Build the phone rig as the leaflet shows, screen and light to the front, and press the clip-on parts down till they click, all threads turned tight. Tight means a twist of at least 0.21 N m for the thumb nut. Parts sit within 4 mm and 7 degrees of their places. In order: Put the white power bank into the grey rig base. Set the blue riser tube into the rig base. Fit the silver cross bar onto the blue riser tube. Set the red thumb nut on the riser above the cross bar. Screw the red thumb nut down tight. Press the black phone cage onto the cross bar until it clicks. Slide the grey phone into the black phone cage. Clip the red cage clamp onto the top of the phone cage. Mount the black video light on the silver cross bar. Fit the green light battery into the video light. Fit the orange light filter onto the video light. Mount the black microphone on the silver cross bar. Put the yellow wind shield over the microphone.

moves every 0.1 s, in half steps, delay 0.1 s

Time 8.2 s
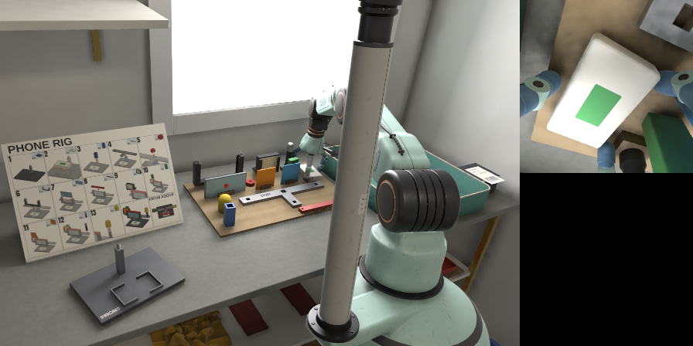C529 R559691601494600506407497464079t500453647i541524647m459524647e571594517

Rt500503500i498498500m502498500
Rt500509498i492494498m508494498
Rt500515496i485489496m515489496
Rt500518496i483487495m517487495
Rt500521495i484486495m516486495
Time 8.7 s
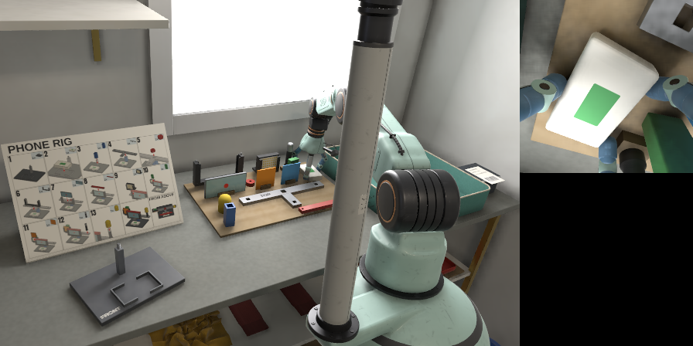C529 R560691601494600506407497464067t500455647i533522646m467522646e571594517

Rt500520496i485488495m515488495
Ri489488496m511488496
Ri490488496
R500482498i492487497m508487497
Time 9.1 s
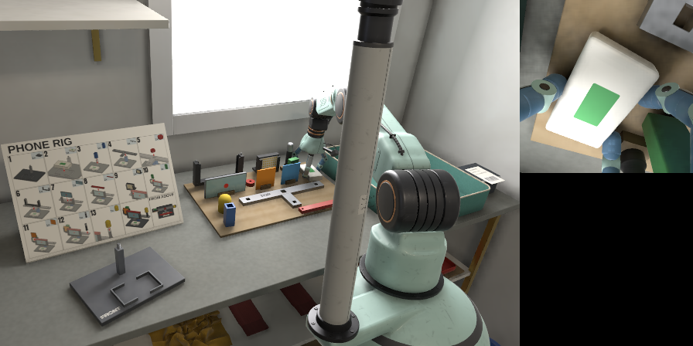C529 R560691601494600506407497464059t500455647i526522645m474522645e571594517

R500448498
R497414497
R494390490498502500500i493486496m507486496
R479394468498508500500
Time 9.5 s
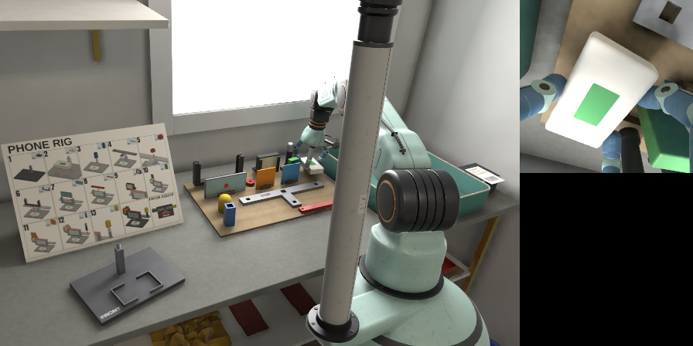C529 R559678600494600507407497464059t500455647i526521645m474522645e571582514

R453418436498518500500
R435450411498524500500
R425482400499526498500i494486496m506485496
R423500398499524498500
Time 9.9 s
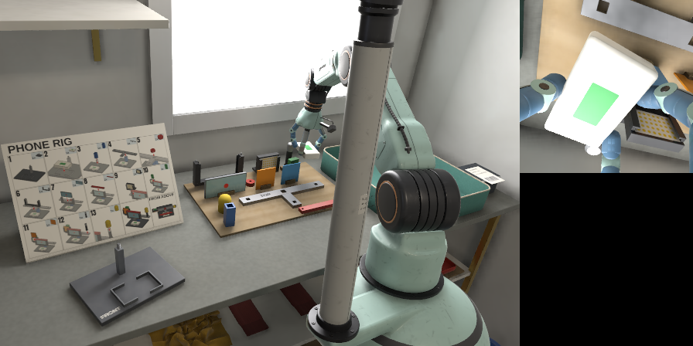C529 R550663588495600507403497475059t500455647i526521645m474521645e566563506

R424508396498522500500
R424508396498520500500
R423508398498520500500
R423508398498520500500i495486496m506485496
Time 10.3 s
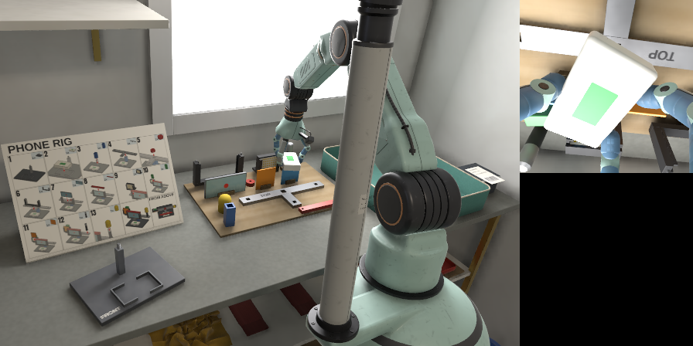C529 R530664563497600507400498494059t500454647i526520645m473520645e555547491

R425510398498520500500
R425510398498520500500t500521495i496485497m505485496
R423508398498520500500
R422508395498520500500
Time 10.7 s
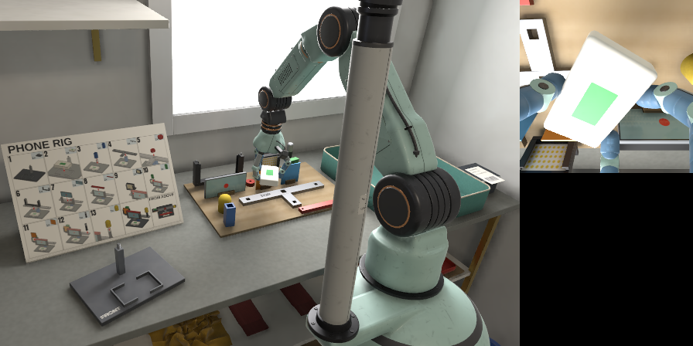C529 R513667541499600507401498510059t500453647i527519645m473520645e546542481

R424508396500520500500
R423508398500520500500i496486497m504486497
R423508398498520501500
R424510396498520501500
